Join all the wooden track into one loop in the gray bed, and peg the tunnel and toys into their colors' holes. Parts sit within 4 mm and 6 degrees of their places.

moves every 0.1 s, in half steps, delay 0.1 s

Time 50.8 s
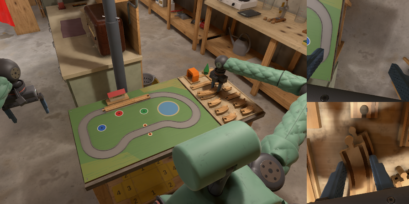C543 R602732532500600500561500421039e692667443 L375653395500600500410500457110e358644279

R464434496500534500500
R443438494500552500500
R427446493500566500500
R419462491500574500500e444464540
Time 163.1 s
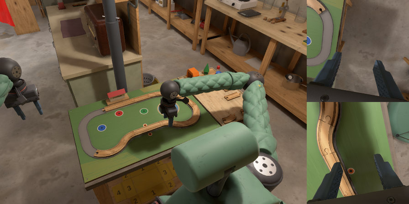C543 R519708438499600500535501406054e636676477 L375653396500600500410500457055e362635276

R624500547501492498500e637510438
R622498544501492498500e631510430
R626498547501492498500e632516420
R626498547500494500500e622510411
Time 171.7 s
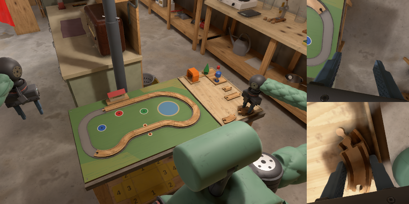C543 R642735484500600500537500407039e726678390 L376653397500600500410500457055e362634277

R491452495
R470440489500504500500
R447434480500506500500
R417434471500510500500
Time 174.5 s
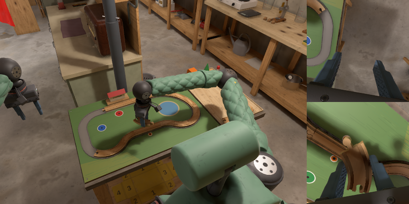C543 R482707432501600499469500405039e594673483 L375653396500600500410500457055e362634276

R377496457499516502500
R379496458499516502500
R377498457501516502500
R379506458501516502500e376498461
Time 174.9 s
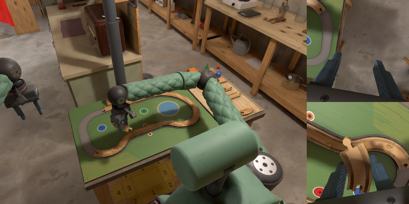C543 R455707424501600499458500409039e566672479 L375653396500600500410500457055e362634276

R377516457499514502500e379502456
R382528461499514502500
R386542462501514502500
R410552472501512502500
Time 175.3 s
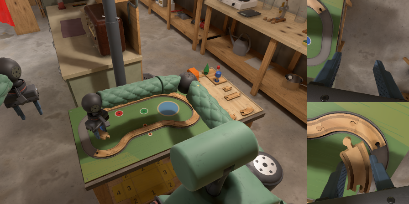C543 R428710415501600499448500414039e540671470 L375653396500600500410500457055e362634276

R435554479499508502500
R467556490499504502500
R488554497e484534491
R500546500e491524495
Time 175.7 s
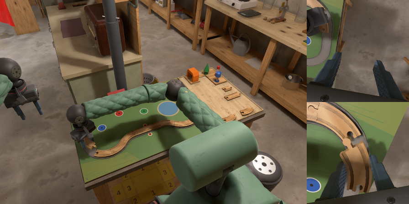C543 R413722410500600500443500418039e527677463 L375653396500600500410500457055e362633277

R502538501e492526498
R502524501500502500500
R504514501
hold
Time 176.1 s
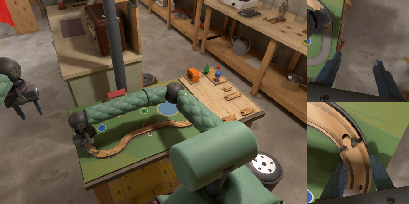C543 R412731410500600500442500418039e527681463 L375653396500600500410500457055e362633276

R502500499
R502498499
hold
hold
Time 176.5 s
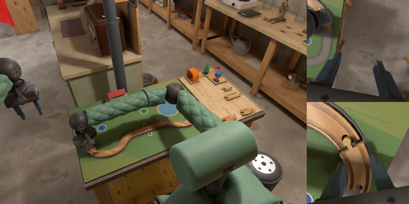C543 R412732410500600500442500418039e527682463 L375653396500600500410500457055e362633276

hold
hold
hold
R506496500
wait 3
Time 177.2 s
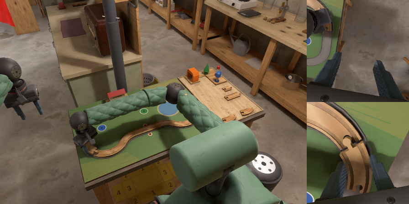C543 R413732410500600500442500418039e527682464 L375653396500600500410500457055e362633276

R502498499502498501500
R502502501
R502504501
R502506501
R502510499
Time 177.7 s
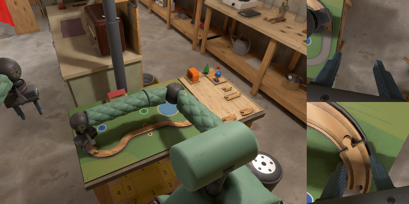C543 R413733411500600500443500418039e527682464 L375653396500600500410500457055e362633276

R502512499
R502512499
R502508499
R502504499
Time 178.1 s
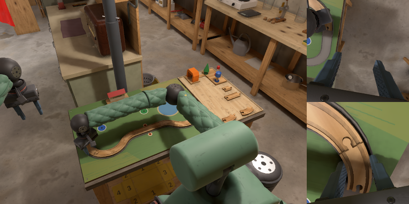C543 R413736411500600500443500418039e527684464 L375653396500600500410500457055e362633276

hold
hold
R502498499500500500515
hold
hold
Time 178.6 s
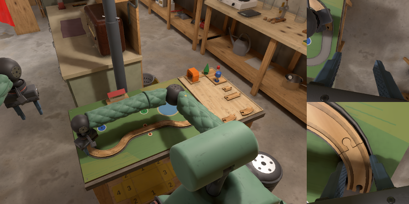C543 R413737411500600500443500418039e527685464 L375653396500600500410500457055e362633276

R502498499
R502494499
R502490499
R504476499
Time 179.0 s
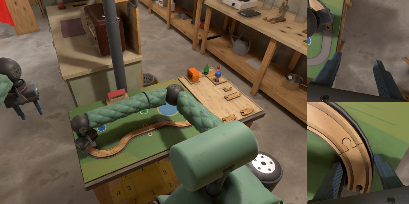C543 R413737411500600500443500418054e527685464 L375653396500600500410500457055e362634276

R506458500
R521442508500498500500
R542434521500494500500e530472517
R569432535500490500500e559470532
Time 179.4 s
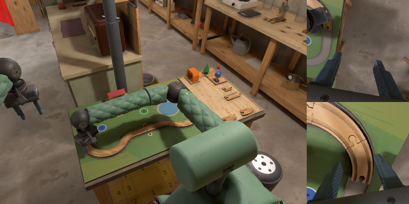C543 R416728412500600500444500417054e529681465 L375653396500600500410500457055e362633276

R596430549500488500500e584472541
R613434556500486500500e602474545
R618440558500484500500
R622448561500484500500
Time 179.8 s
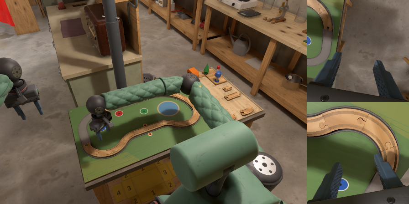C543 R436714422499600500452500412054e547674473 L375653397500600500410500457055e362634276

R622468561501484498500
R622484561499484498500
R622494561499484498500e623510522
R625498564501482498500
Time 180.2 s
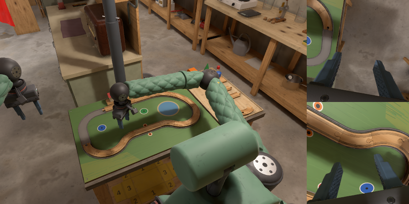C543 R462708435499600500463500407054e574673481 L375653396500600500410500457055e362634276

R622498561501484498500
R624498561500484500500
R622498561500484500500
R622498561501484498500e631516488
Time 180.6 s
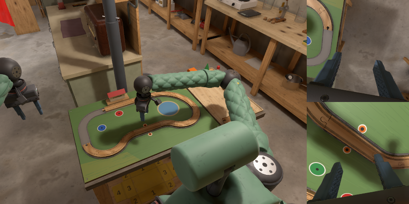C543 R488708448499600500475500403054e603675483 L375653396500600500410500457055e362634276

R624500561499484498500e631510480
R622498561499484498500e631510474
R620498560500484500500e620514467
R622498561500484500500e620516460
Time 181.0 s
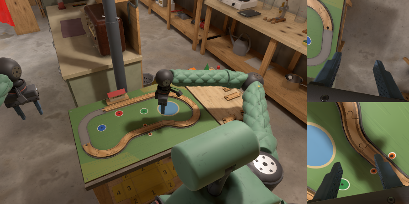C543 R514708461500600500487500401054e633677478 L375653396500600500410500457055e362634276

R622498561500484500500e614510454
R622498561501484498500
R622498561501484498500
R622496561500482500500
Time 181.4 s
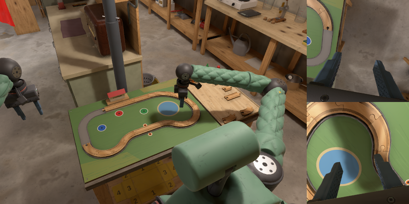C543 R539708474500600500499500400054e660679468 L375653396500600500410500457055e362635276

R620498560500484500500e595508440
R624498561502484499500e587502438
R620498560502484499500e578502440
R622500561500484500500e570502439
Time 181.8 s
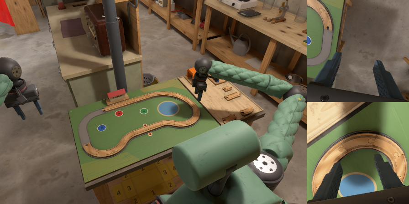C543 R565708487500600500511500401054e681681454 L375653396500600500410500457055e362634276

R620498560500484500500
R622500561501484498500
R620504560501484498500
R620514560500484500500
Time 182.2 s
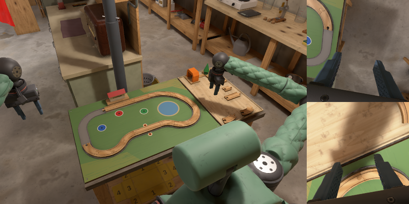C543 R591709500500600500523500403054e696681440 L375653396500600500410500457055e362634276

R620526560502484501500
R618540558502484499500
R620550560501484498500
R607554554500484500500
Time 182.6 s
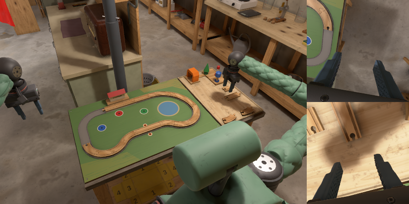C543 R617716513500600500534500406054e706682428 L376653397500600500410500457055e362634276

R593556546502486501500
R564550531502490499500
R535544516
R515532506
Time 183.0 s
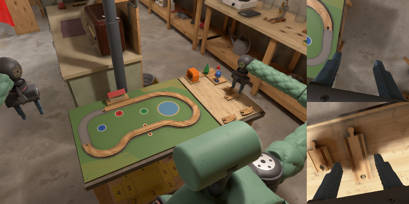C543 R635728522500600500543500410054e710683422 L376653397500600500410500457055e362634276

R504518501
R499506498
hold
R499496498
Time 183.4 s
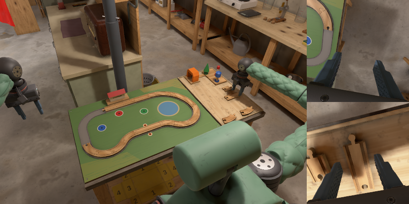C543 R636732522500600500543500410054e711683421 L376653397500600500410500457055e362634276

hold
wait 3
R497496497
hold
R497496497
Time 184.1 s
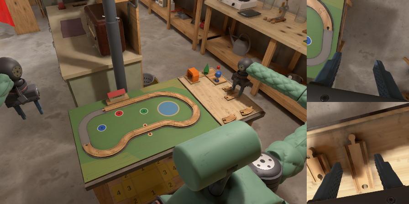C543 R635732522500600500543500410054e711684421 L376653397500600500410500457055e362634276

hold
hold
R501508498
R501522498
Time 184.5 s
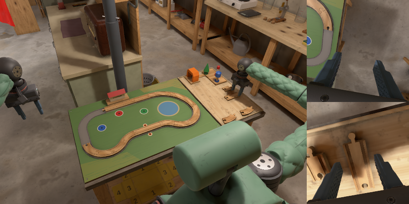C543 R635732522500600500543500410054e711684421 L376653397500600500410500457055e362634276

R501528498
R500524500
R500514500
R499504498500500500471
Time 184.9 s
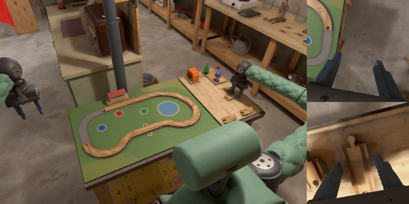C543 R635738523500600500543500410054e711684421 L376653397500600500410500457055e362634276

hold
hold
hold
hold
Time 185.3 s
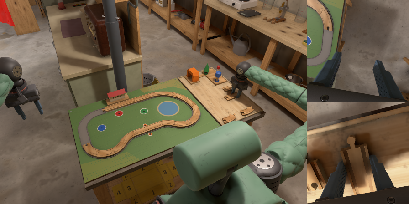C543 R635739522500600500543500410039e711684421 L376653397500600500410500457055e362634276

R501490498
R501484498
R497468497
R491452495
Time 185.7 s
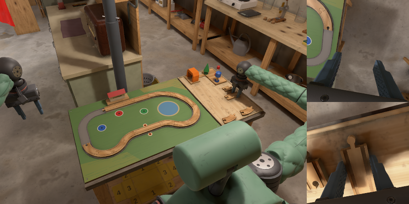C543 R635737522500600500543500410038e711684421 L376653397500600500410500457055e362634276

R472438488500504500500e489492517 Le500498508
R449432476500510500500
R419428464500516500500
R397432455500520500500
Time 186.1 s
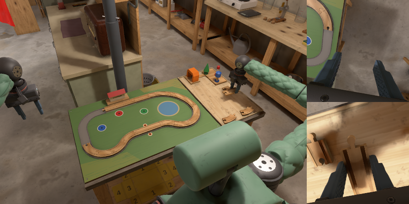C543 R627724519500600500538500408038e709683423 L376653397500600500410500457055e362634276

R381434450500522500500
R378440447500522500500
R378458447498522499500e446494563 Le500496506
R380474448499524502500e442492564
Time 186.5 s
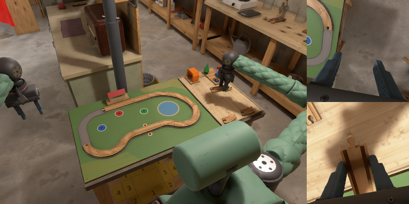C543 R602712509501600501523500403038e702682433 L375653397500600500410500457055e362634276

R380484448499524502500e437498565
R380494448499524502500e430500567
R378498447500524500500
R380498448500522500500
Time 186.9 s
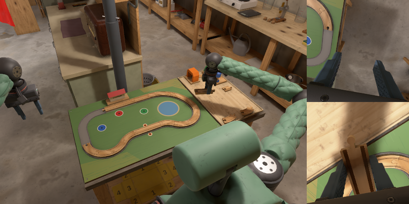C543 R576710499500600500505500400038e690681446 L375653397500600500410500457055e362634276

R376498447499524502500
R380496448499524502500e405500566 Le499498510
R378496447499524502500e397498566
R380496448499524502500e392498562
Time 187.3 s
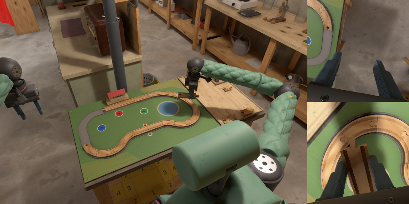C543 R550710488500600500487500401038e673681460 L375653397500600500410500457055e362634276

R382498448500522500500e391498558
R378498447500524500500e384498555
R381498450499524502500e380500548
R380496448499524502500e377498543
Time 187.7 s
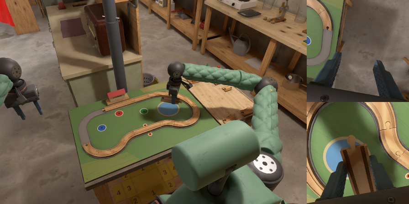C543 R523710477501600500470500405038e650680472 L375653396500600500410500457055e362634276

R382496448500522500500e370496537
R382498448500522500500e368492530
R380498448499524502500
R382496448501524502500
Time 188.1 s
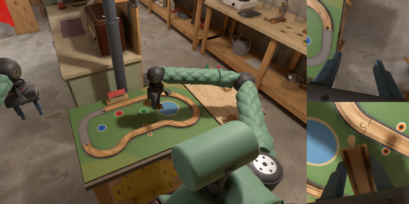C543 R497710467501600500454500411038e623678480 L375653396500600500410500457055e362635276

R381496450501524502500
R380496448499524502500e362496503
R382498448499522502500e368492495
R380498448501522502500
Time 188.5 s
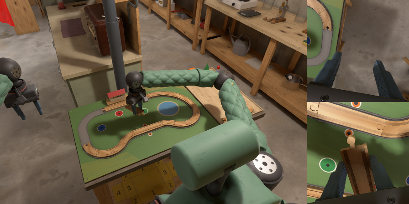C543 R471709456501600499439500421038e595676483 L375653397500600500410500457055e362634276

R384500449502524501500
R382492448499524502500
R382496448499524502500e369494470
R381498450501524502500e371492462
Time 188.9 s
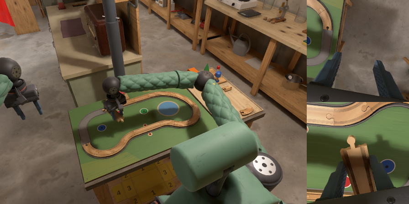C543 R444710446501600499426500433038e568674480 L375653396500600500410500457055e362635276

R381500450501522502500e372492454
R384510449500522500500
R385514452499522502500
R393528454501522502500
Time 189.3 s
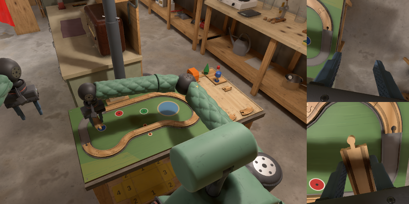C543 R418711435501600499416501446038e542672471 L375653396500600500410500457055e362635276

R416542465501518502500
R441550474501512502500e434526462
R468554488
R490552497499502502500
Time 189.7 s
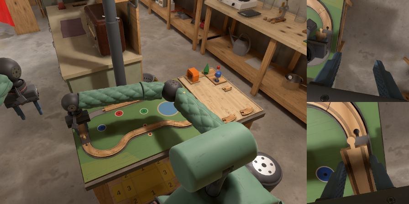C543 R401721428500600500410500457038e524675461 L375653396500600500410500457055e362634277

R502550501
R504538501
R502524499
R502510499
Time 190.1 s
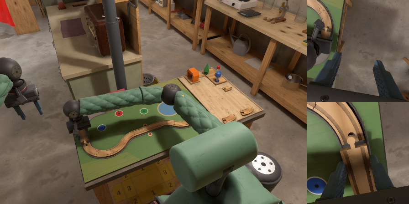C543 R400731428500600499410500457038e523681461 L375653397500600500410500457055e362634277

R502502499
hold
hold
hold
hold
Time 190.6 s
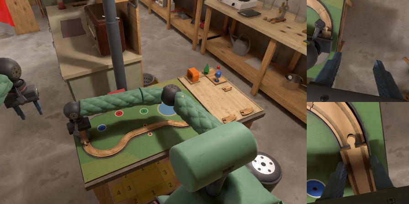C543 R400732428500600499410500457038e523683461 L375653396500600500410500457055e362634277

hold
R506498502
hold
R504496499
hold
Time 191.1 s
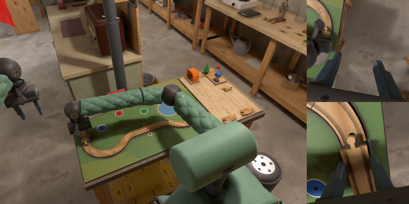C543 R401732428500600499410500457038e523683461 L375653396500600500410500457055e362634277

hold
R502500499
R501504498502500501500
R501506498
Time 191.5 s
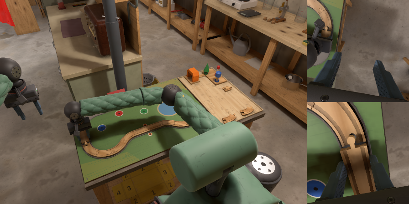C543 R401733428500600500410500457038e523683461 L375653396500600500410500457055e362634277

R502506499
R502510499
R502512499
R502512499
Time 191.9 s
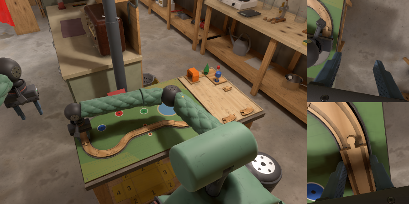C543 R401735428500600500410500457038e523684461 L375653396500600500410500457055e362634277

R504508499e492506493
R504504499 Le498498508
hold
hold
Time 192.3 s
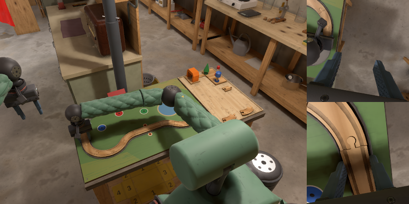C543 R401737428500600500410500457038e523684461 L375653396500600500410500457055e362633276

hold
R500498500500500500515
hold
hold
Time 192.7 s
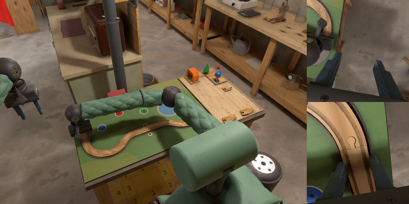C543 R401737428500600500410500457040e523685461 L375653396500600500410500457055e362634276

R502498499
hold
R502492499
R502484499e488494497
R504466499e493484494
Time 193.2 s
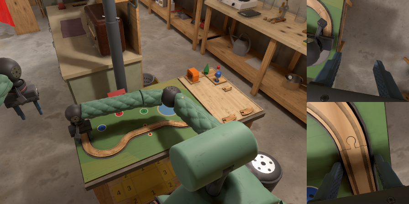C543 R401737428500600500410500457053e523685461 L375653396500600500410500457055e362634276

R512450501e498482499
R532436505500494500500e516476511
R560436509500486500500e539478524 Le498508508
R589428518500478500500e566474538
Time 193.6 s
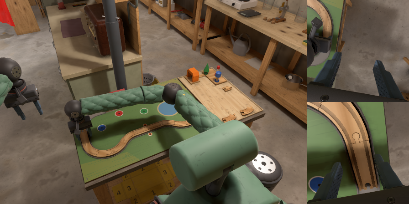C543 R404728428500600500410500455053e525680463 L375653396500600500410500457055e362633276

R614434523500474500500e587480544 Le498508506
R628432525500470500500e599476546
R632446524498470499500e608492544
R632454524499470498500e608492538
